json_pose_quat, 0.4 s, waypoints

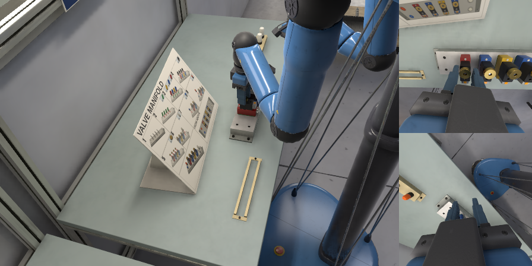R 293 -270 140, 0 0 -100, -96 27 0, 33. L 350 4 110, 0 0 -100, 11 -99 0, 33. Base. Camera -110 828 953, 44 -52 -73, -82 -56 -9
{"right": {"position": [0.293, -0.270, 0.140], "rotation": [0.001, -0.603, 0.798, -0.002], "gripper": 0.033}, "left": {"position": [0.350, 0.004, 0.110], "rotation": [0.002, -0.998, -0.057, 0.000], "gripper": 0.033}, "base": [0.000, 0.000, 0.000]}

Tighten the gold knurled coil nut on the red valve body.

{"left": {"position": [0.350, 0.004, 0.111], "rotation": [0.002, -0.998, -0.056, 0.000], "gripper": 0.000}}
